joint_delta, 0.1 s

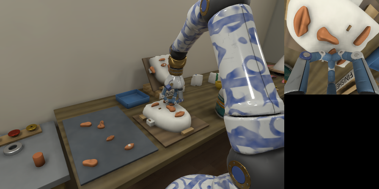R joints 25 29 -10 95 6 55 -30, 468 -260 63, 2 0 -100, 99 -13 2, 0, tips 0 -7 129, 6 3 129, -6 3 129. Torso joints 542. Base. Camera 43 309 431, 68 -60 -42, -66 -75 1

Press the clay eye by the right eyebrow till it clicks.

R500491501495495517495504t500490503i507504501m493504501 T499 B500500500
